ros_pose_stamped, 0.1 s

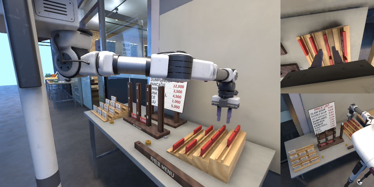R 856 -278 128, 1 0 -100, 12 -99 0, 31. Base. Camera 131 -537 391, 59 79 -18, 80 -60 -1
pose: {position: {x: 0.8560, y: -0.2777, z: 0.1282}, orientation: {x: 0.998, y: 0.061, z: 0.006, w: 0.001}}
gripper: {position: 0.0307}
base: {forward: 0.0000, left: 0.0000, turn_left: 0.000}

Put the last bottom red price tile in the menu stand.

pose: {position: {x: 0.8559, y: -0.2769, z: 0.1260}, orientation: {x: 0.998, y: 0.062, z: 0.007, w: 0.002}}
